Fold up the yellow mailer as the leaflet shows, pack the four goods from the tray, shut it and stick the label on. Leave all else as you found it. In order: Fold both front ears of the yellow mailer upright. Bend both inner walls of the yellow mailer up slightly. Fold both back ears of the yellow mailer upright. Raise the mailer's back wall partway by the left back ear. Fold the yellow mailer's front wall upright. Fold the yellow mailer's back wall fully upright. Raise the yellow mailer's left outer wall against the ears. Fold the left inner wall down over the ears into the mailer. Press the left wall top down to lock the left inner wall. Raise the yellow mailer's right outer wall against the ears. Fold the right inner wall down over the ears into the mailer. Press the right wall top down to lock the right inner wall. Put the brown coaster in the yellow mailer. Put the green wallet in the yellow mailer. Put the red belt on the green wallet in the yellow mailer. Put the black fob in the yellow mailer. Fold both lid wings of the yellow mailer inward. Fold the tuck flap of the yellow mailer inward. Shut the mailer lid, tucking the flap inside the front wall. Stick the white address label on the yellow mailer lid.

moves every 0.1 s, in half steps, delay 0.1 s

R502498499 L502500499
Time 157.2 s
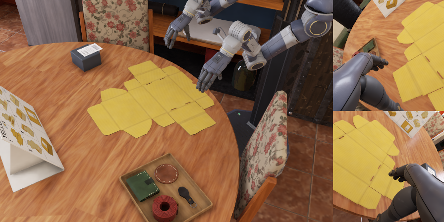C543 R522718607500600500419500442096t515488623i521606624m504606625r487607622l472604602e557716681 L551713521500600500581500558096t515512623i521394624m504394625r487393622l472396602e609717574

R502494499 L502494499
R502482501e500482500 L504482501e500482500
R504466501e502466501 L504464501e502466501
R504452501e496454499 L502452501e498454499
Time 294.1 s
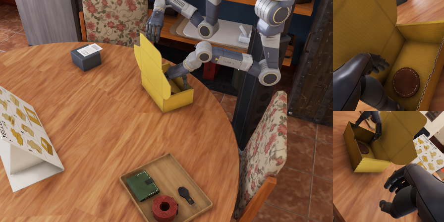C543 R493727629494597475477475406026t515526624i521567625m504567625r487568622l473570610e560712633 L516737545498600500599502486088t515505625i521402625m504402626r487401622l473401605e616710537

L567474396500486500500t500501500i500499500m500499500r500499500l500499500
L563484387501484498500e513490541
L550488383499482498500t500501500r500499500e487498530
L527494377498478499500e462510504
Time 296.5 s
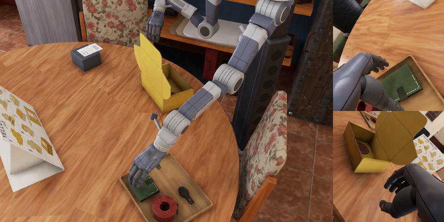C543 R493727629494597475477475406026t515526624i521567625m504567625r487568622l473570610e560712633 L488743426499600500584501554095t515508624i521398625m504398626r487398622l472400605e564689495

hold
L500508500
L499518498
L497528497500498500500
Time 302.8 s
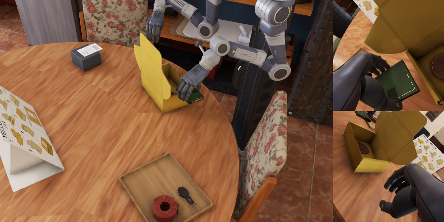C543 R493727629494597475477475406026t515526624i521567625m504567625r487568622l473570610e559712633 L529728524498600499587502550076t515498625i521408626m504407626r487407621l472410608e626708542

L438510601501502498500
L436508600
L437508598
L438508599502502501500
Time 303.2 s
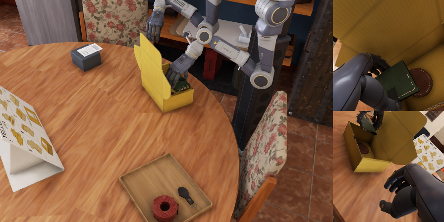C543 R493727629494597475477475406026t515526624i521567625m504567625r487568622l473570610e559712633 L516730546499600499587501549076t515498625i521408626m504407626r487407621l472410608e608712533

L439510597
L447522585
L458536567
L474556540
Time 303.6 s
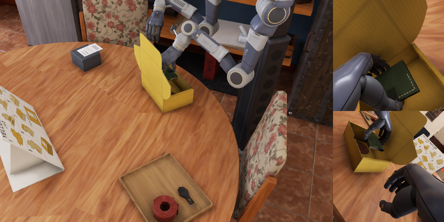C543 R493727629494597475477475406026t515526624i521567625m504567625r487568622l473570610e560712633 L503734566500600499588501548076t515498625i521408626m504407626r487407621l472410608e584710530

L488570520
L496570505
L499562502
L502548501
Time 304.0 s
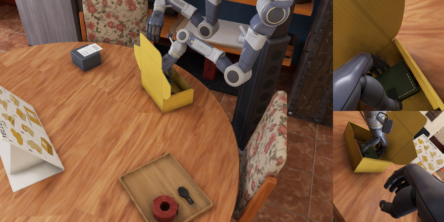C543 R493727629494597475477475406026t515526624i521567625m504567625r487568622l473570610e560712633 L500749570499600499588501548076t515498625i521408626m504407626r487407621l472410608e582709531

L502534499
L502520499
L502512499t500491501i500506501
L502506499t500497500i500502500m500501500r500501500
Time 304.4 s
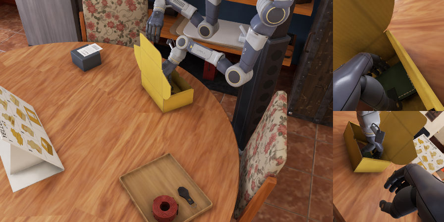C543 R493727629494597475477475406026t515526624i521567625m504567625r487568622l473570610e560712633 L500756570499600500588501548076t515498625i521408626m504407626r487407621l472410608e583709531

Lt500501500i500499500m500499500r500499500l500499500
Lt500502500i500498500m500497500r500497500
Lt500502500i500496500m500496500r500496500l500498500
Lt500503500i500496500m500495500r500495500l500496498
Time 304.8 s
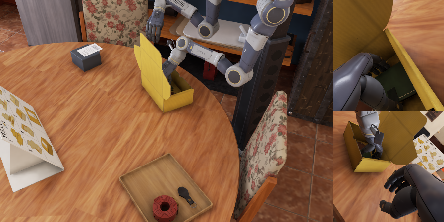C543 R493727629494597475477475406026t515526624i521567625m504567625r487568622l473570610e560712633 L500757570499600499588501548081t515501625i521406626m504405626r487405621l472408608e583710531

Lt500506500i500494500m500494500r500493500l500491496
Li500495500l500493497
Ll500493497
Ll500497498
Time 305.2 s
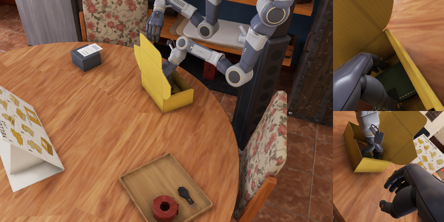C543 R493727629494597475477475406026t515526624i521567625m504567625r487568622l473570610e560712633 L500756570499600500588501548093t515507625i521399626m504399626r487398621l472401605e583710531

hold
hold
hold
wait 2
R505498497
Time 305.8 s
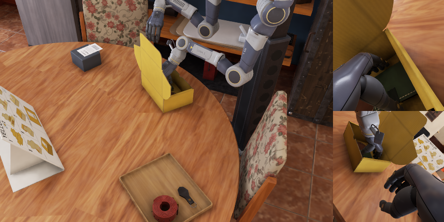C543 R493727629494597475477475406026t515526624i521567625m504567625r487568622l473570610e560712633 L500756570499600500588501548094t515507624i521399626m504399626r487398621l473402606e583710531

hold
R502498499
hold
L502496499
L502478499
